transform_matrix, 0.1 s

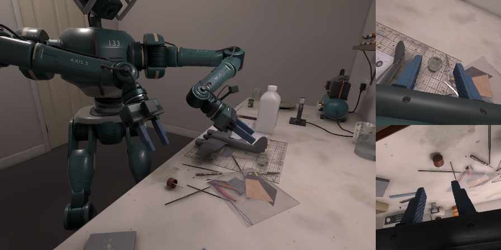R 465 158 119, 47 35 -81, -60 80 0, 44. L 445 456 109, 41 73 -54, 87 -49 0, 54. Camera 979 82 370, -89 28 -35, 29 96 3
right matrix: -0.649 -0.596 0.473 0.465 -0.482 0.803 0.350 0.158 -0.588 -0.001 -0.809 0.119; gripper: 0.044
left matrix: 0.269 0.871 0.412 0.445 0.471 -0.492 0.732 0.456 0.840 -0.003 -0.542 0.109; gripper: 0.054

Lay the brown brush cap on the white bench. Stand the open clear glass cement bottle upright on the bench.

right matrix: -0.651 -0.595 0.471 0.463 -0.484 0.803 0.347 0.156 -0.585 -0.002 -0.811 0.127
left matrix: 0.270 0.872 0.409 0.444 0.471 -0.490 0.734 0.453 0.840 -0.005 -0.542 0.116
